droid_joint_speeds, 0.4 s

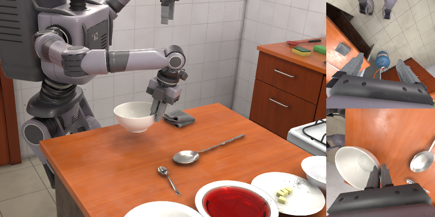R joints 96 49 -90 67 -82 107 -58, 491 -386 109, -23 3 -97, 95 -23 -23, 11. L joints 139 23 -108 84 -46 99 -123, 404 120 321, 0 0 -100, 0 100 0, 94. Torso joints 352. Camera 747 -1525 650, -19 90 -40, 97 22 5

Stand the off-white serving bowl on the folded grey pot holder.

[-0.06, -0.57, 0.10, -0.47, 0.15, -0.11, 0.92, 1.00, 0.00, 0.00, 0.00, -0.01, 0.00, 0.01, 0.00, 0.00, -0.002]
